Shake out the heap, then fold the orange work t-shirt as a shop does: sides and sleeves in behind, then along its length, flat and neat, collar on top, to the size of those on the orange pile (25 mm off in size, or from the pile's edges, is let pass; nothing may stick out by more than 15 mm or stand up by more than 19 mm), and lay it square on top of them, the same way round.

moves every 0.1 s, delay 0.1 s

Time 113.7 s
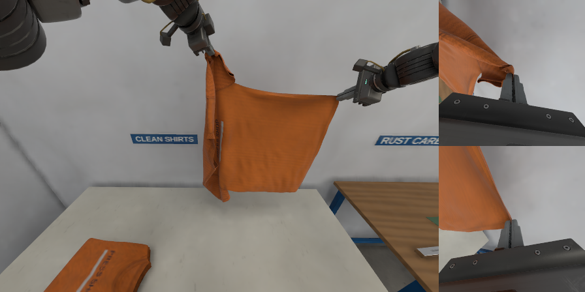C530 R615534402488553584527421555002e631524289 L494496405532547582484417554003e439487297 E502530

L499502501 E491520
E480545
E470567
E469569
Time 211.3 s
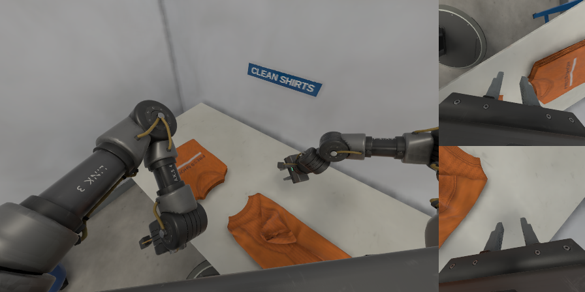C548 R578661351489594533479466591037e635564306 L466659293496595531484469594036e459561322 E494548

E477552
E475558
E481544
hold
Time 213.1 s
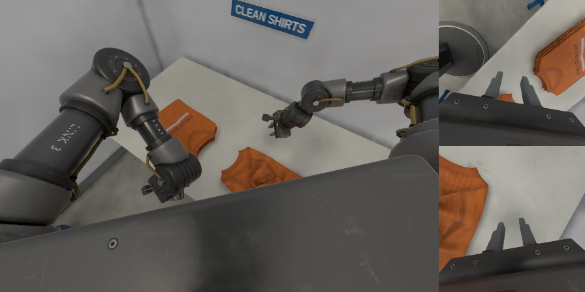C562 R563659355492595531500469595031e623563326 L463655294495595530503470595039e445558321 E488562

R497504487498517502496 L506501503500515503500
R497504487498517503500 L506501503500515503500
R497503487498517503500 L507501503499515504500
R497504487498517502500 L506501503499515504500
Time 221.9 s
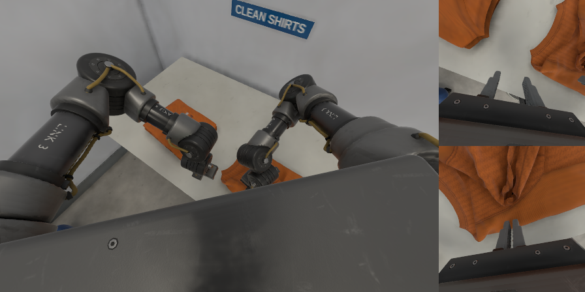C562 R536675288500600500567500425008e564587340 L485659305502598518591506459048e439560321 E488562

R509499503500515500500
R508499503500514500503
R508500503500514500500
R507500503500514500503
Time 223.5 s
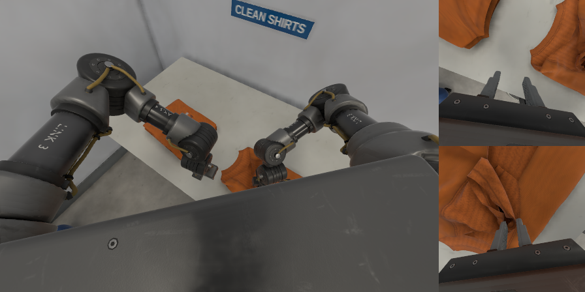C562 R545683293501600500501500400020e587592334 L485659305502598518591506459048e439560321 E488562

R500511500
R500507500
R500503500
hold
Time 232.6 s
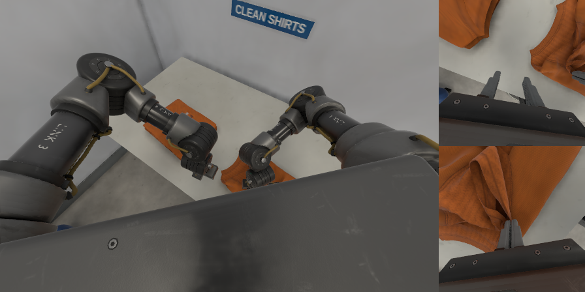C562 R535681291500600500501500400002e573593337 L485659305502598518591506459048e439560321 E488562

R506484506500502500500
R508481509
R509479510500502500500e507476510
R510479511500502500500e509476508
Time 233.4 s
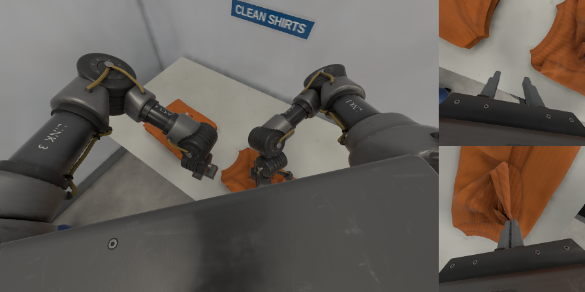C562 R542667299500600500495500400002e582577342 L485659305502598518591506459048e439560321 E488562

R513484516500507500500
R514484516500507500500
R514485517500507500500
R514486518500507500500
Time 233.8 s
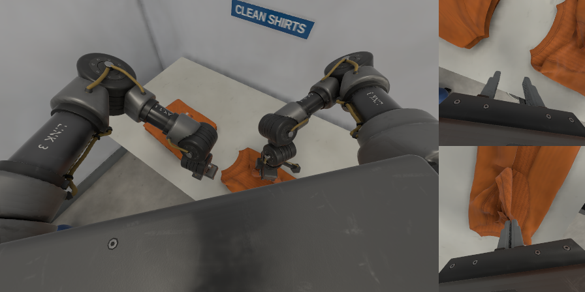C562 R548660305500600500485500401002e593568341 L485659305502598518591506459048e439560321 E488562

R514487519500507500500
R515488519500507500500
R515489519500507500500
R515492519500507500500
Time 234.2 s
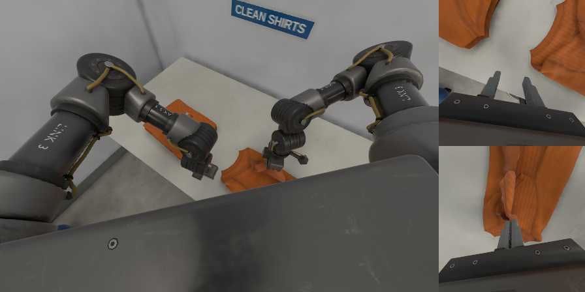C562 R554655313500600500476500403002e605561338 L485659305502598518591506459048e439560321 E488562

R514494520500507500500
R514497520500507500500
R514498521500507499500
R514500520500507499500e516492492
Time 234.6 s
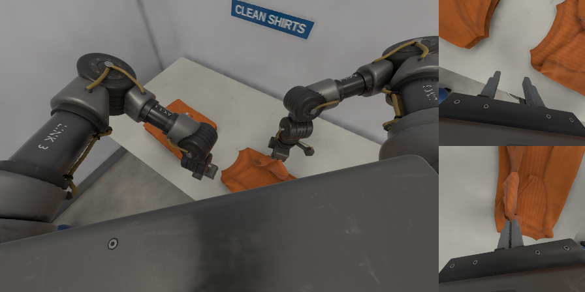C562 R559653321500600500466500406002e614558333 L485659305502598518591506459048e439560321 E488562

R514500520501507500500e515492491
R514500520501507500500
R514499521500506500500
R514499521500506500500
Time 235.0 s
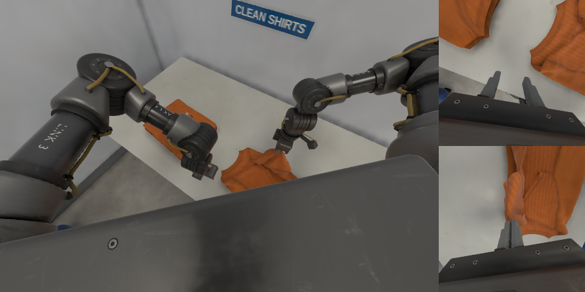C562 R565653330500600500457500410002e620555329 L485659305502598518591506459048e439560321 E488562

R514500521500507500500
R513500519501507500500
R512499517501505500500
R509499513500504500500
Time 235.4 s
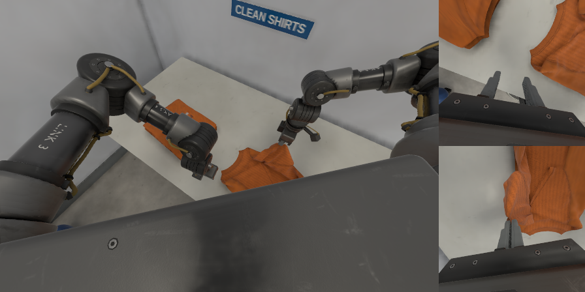C562 R571653338500600501449500414002e623554326 L485659305502598518591506459048e439560321 E488562

R506500510500503500500
R503500505
hold
hold
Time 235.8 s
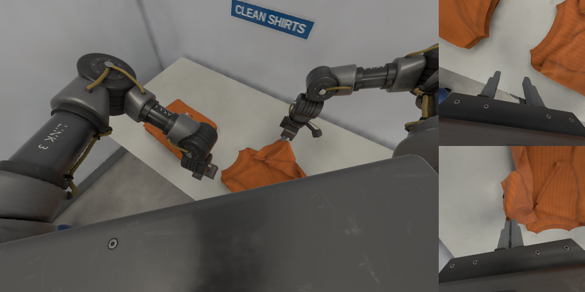C562 R573653341500600500446500416002e624554326 L485659305502598518591506459048e439560321 E488562

hold
hold
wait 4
R501496501
R502492503500501500500
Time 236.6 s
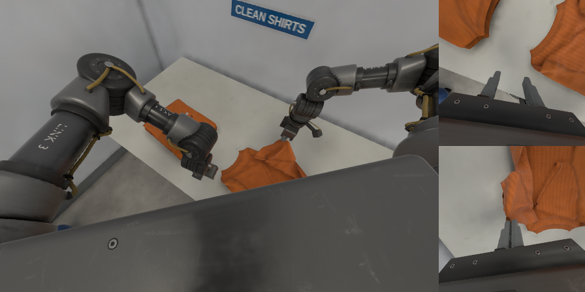C562 R573653341500600501446500416002e624554326 L485659305502598518591506459048e439560321 E488562

R503487506
R504484508499502500500
R505483510499503500500
R506485511500503500500
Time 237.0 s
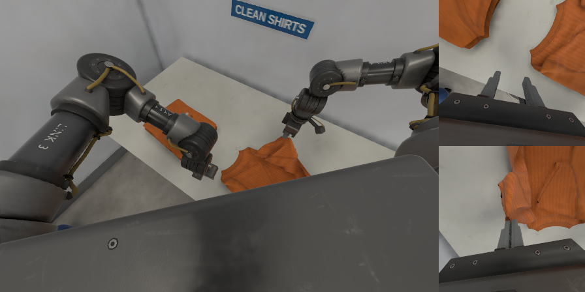C562 R575647344500600500444500417002e626550325 L485659305502598518591506459048e439560321 E488562

R507488511500503500500
R508492511500503499500
R508498512500503499500
R508504512500503500500
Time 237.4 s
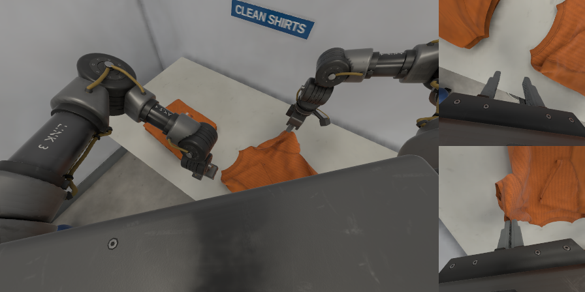C562 R578643348500600500441500419002e626548324 L485659305502598518591506459048e439560321 E488562

R509509513500504500500
R509513513500504500500
R509516512500504500500e496504504
R508518512500503500500e496504503
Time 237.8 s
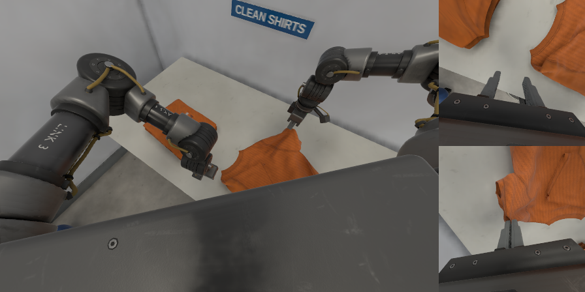C562 R581647354500600499437500423002e626550325 L485659305502598518591506459048e439560321 E488562

R508517512501503500500e496509503
R507518511501504500500e497512502
R506518509500504500500e495509504
R506518508500503500500
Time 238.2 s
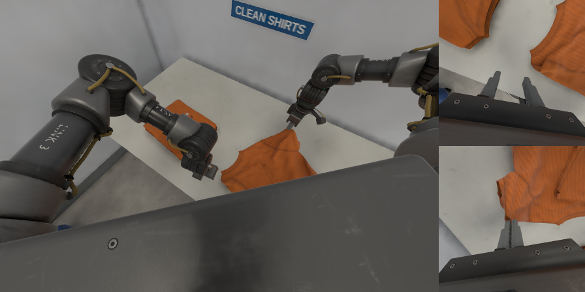C562 R585655359500600500433500426002e624554326 L485660305502598518591506459048e439561321 E488562

R505516509501503500500
R505517507501503500500
R504517505500503500500
R503515504500503500500
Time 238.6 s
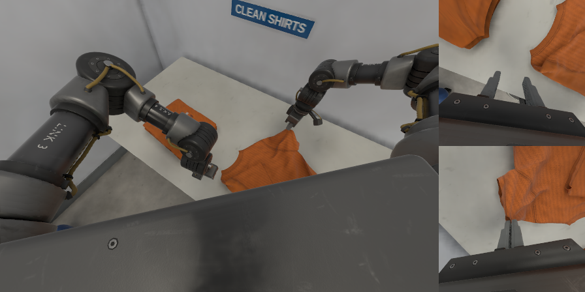C562 R587662362500600500430500429002e622557327 L485659305502598518591506459048e439560321 E488562

R502511503
R501508503500501500500
R501504501500501500500
hold
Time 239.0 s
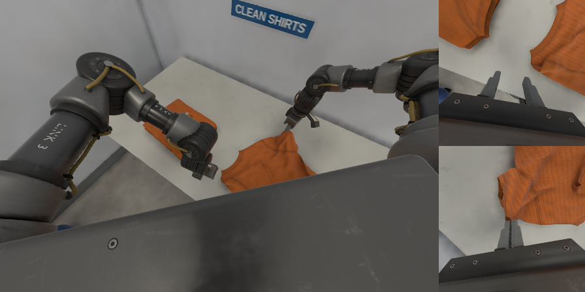C562 R588666363500600499428500431002e621560328 L485659305502598518591506459048e439560321 E488562

hold
hold
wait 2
R499499501
hold
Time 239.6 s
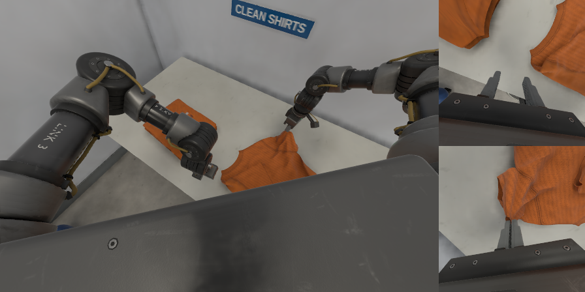C562 R588666363500600500428500431002e621560328 L485659305502598518591506459048e439560321 E488562

R499500500
hold
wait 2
R500501501
R502504502500501500500
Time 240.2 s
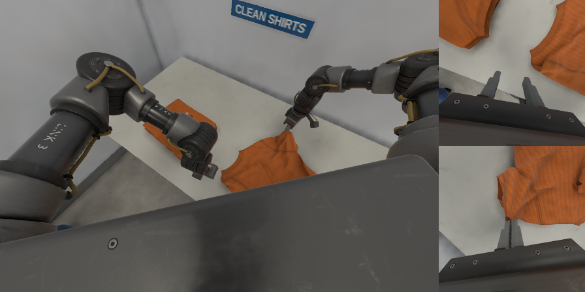C562 R588666363500600500428500431002e621560328 L485659305502598518591506459048e439560321 E488562

R503507504500502500500
R504509505500503500500
R505511506501503500500
R506513506501503500500
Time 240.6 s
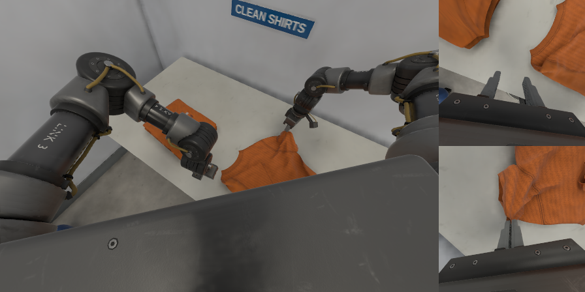C562 R589669365500600499426500433002e620562328 L485659305502598518591506459048e439560321 E488562

R507513507500504500500
R506513507500504500500
R505512507501503500500
R505510506501503500500
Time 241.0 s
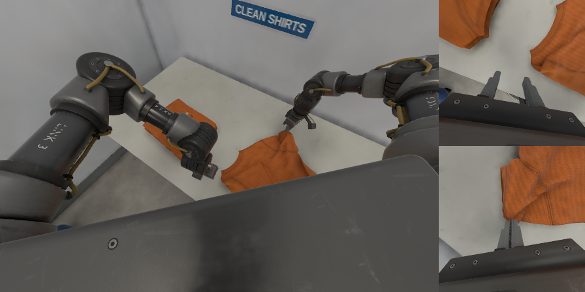C562 R591675368500600500422500437002e618566329 L485659305502598518591506459048e439560321 E488562

R504508504
R503505503
R501503502500501499500
hold
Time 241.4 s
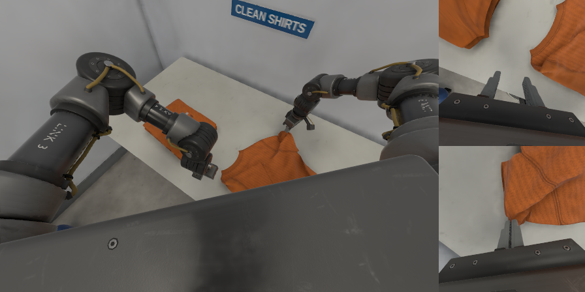C562 R593678369500600501421500439002e617568329 L485659305502598518591506459048e439560321 E488562

R499500500500500500500
hold
hold
R501500500500500500511
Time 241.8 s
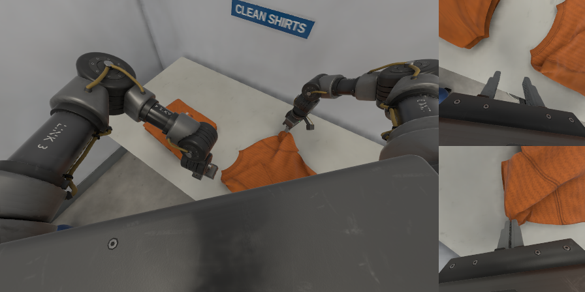C562 R593678370500600500421500439002e617568329 L485659305502598518591506459048e439560321 E488562

R502500500500500500524
R502500500
R502499501500500500527
R502499501
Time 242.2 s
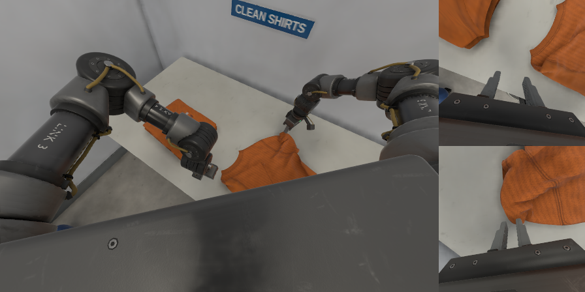C562 R594678370500600500421500439033e617568329 L485659305502598518591506459048e439560321 E488562

R502499501499500500511
R501499501
R501499502
R501496502
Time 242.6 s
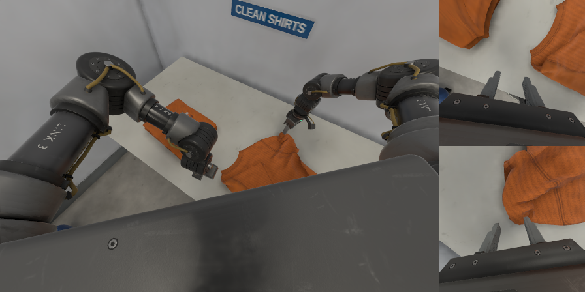C562 R595678370500600499421500439050e616568330 L485659305502598518591506459048e439560321 E488562

R501492502
R500486502
R500483502e503486500
R500480502
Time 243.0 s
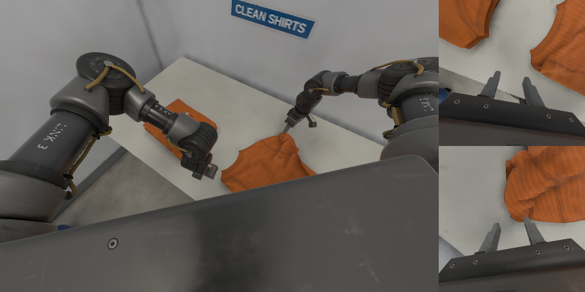C562 R595674371500600500421500439050e617565330 L485659305502598518591506459048e439560321 E488562

R500479502
R500486501
hold
R500500499
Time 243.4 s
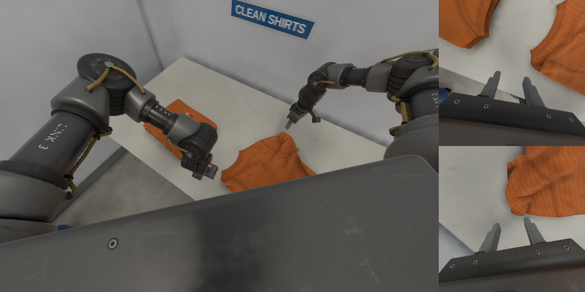C562 R595668372500600500421500439050e619561329 L485659305502598518591506459048e439560321 E488562

hold
hold
R501501500501498501500
R502502500501495502500
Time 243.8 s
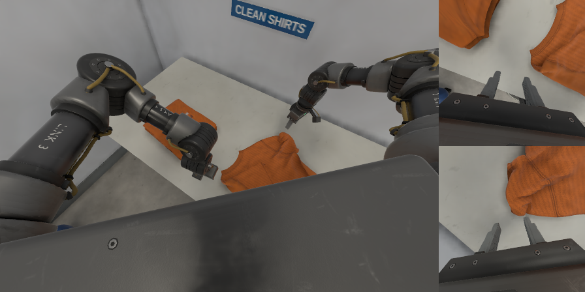C562 R595668372500600500421500439050e619561329 L485659305502598518591506459048e439560321 E488562

R505504499501492503500
R507505500501489503503
R509506500502487504500
R509506500502485505505
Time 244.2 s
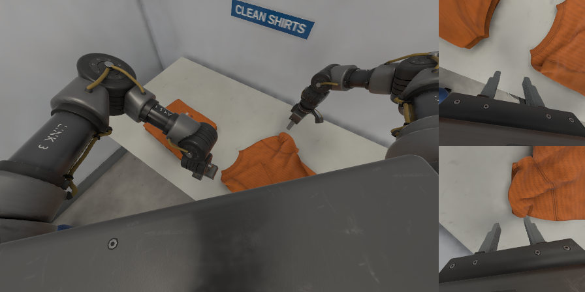C562 R597670372496600501429498429053e621562327 L485659305502598518591506459048e439560321 E488562

R509507499502484506500
R508507500502484506500
R510507499502484505500
R510507499502484505503
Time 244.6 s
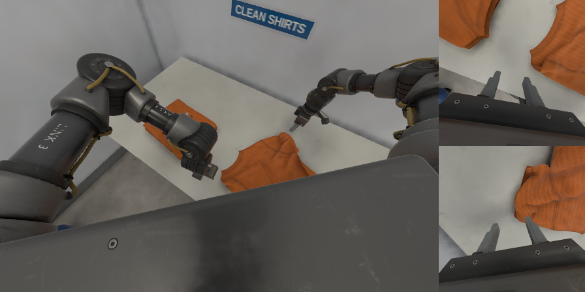C562 R601673372488599502447495415055e624563325 L485659305502598518591506459048e439560321 E488562

R509507499502484505500
R508506500502484505500
R509507499502485505500
R509507499502485506503
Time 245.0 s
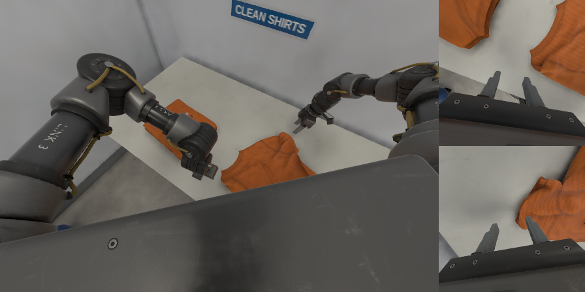C562 R605676372480598501468494405058e624565324 L485659305502598518591506459048e439560321 E488562

R510507499502484506500
R510506499502484505500
R510507498502484505500
R509507499502484505503
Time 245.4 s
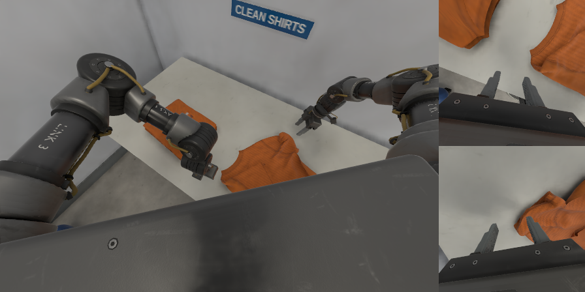C562 R609679371473596498491495401061e622568325 L485659305502598518591506459048e439560321 E488562

R509507499502484505500
R509507499502485505500
R509506498502486505500
R507505499502487504500
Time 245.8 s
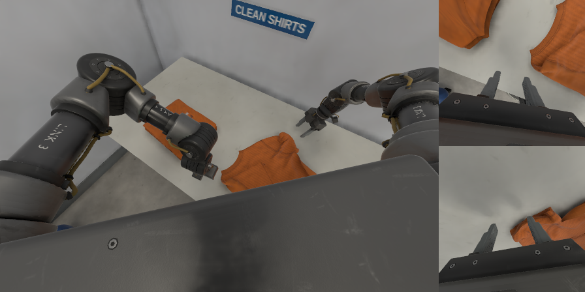C562 R613681371467594493514498401064e619573326 L485659305502598518591506459048e439560321 E488562

R506504499501491503500
R503502500500494502503e491511502
R502501499500497501500
hold
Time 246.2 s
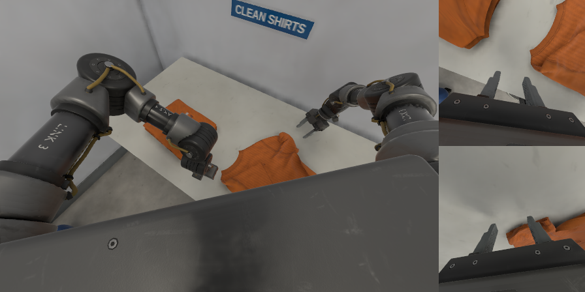C562 R615683370464593490526500403064e615577327 L485659305502598518591506459048e439560321 E488562

hold
hold
R500500500
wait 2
R499499499500502499497
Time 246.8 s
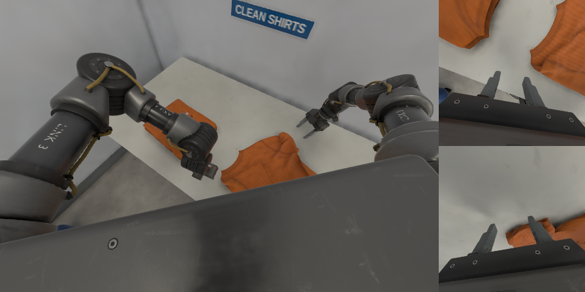C562 R615683370464593490526500403067e615577327 L485659305502598518591506459048e439560321 E488562

R497497498499505498496
R496494497499508497500
R494492497498511496497
R493492496498514495500
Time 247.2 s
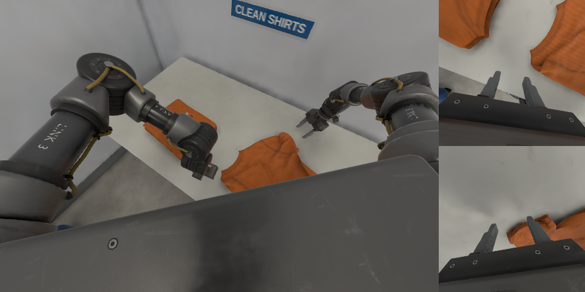C562 R613681369466594492516498401060e620573325 L485659305502598518591506459048e439560321 E488562

R491492496497516495497
R491492496497517495500
R491493497497517495500
R491494498497516494500
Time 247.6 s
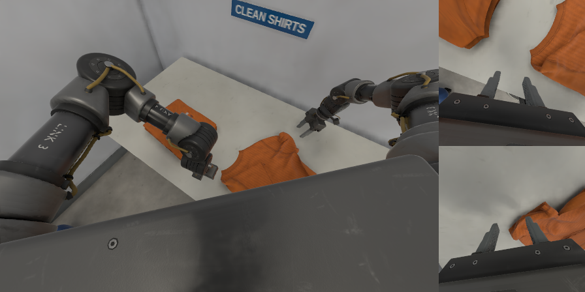C562 R610678368472596496492493401057e625569322 L485659305502598518591506459048e439560321 E488562

R491496499497516494495
R492497499497517495500
R493498498497517495497
R492498500497516495500
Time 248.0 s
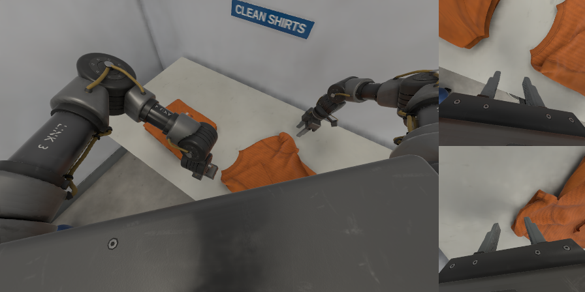C562 R607677367479598498468491406049e627568321 L485659305502598518591506459048e439560321 E488562

R492498501497516494497
R492498502497517494500
R493499502498517494497
R494500503498516494500
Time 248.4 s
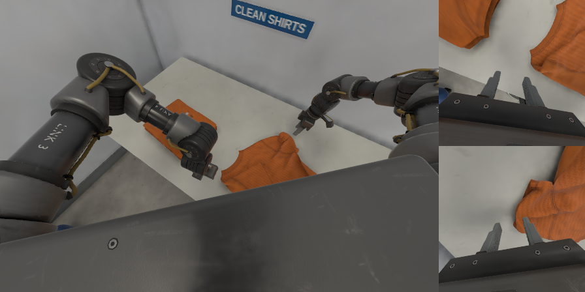C562 R604676368487599498446491417043e625568322 L485659305502598518591506459048e439560321 E488562

R494500504498516495500
R494501505499517495500
R493503505500517495496
R493505506500517495500
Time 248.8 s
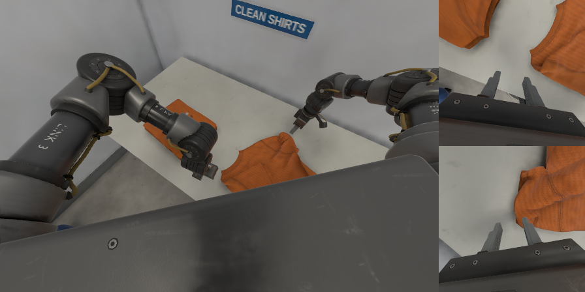C562 R601677370494600499427495432039e622570325 L485659305502598518591506459048e439560321 E488562

R493508506500516495500
R493514504501514496500
R493520501501510497500
R492522497500505498500
